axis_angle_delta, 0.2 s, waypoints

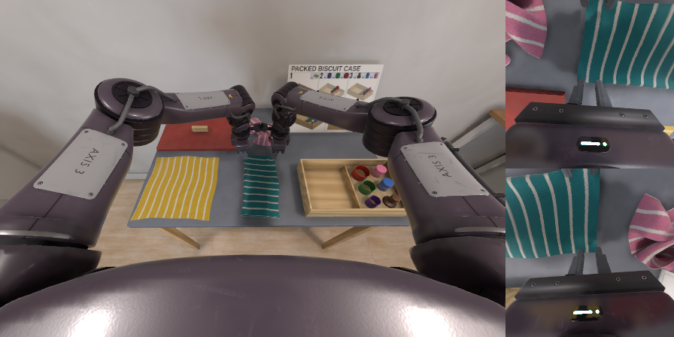R 597 -93 40, -1 7 -100, 100 1 0, 22. L 595 33 42, 0 -7 -100, -100 -1 0, 22. Base. Head 0 56. Camera 129 -1 629, 55 0 -83, 0 -100 0

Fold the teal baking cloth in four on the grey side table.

right position: 0.1 0.5 -0.9; rotation: -0.07 -0.01 -1.00 1.3
left position: 0.7 -0.6 -1.0; rotation: 0.11 -0.01 -0.99 1.0
base: 0.0 0.0 0.0
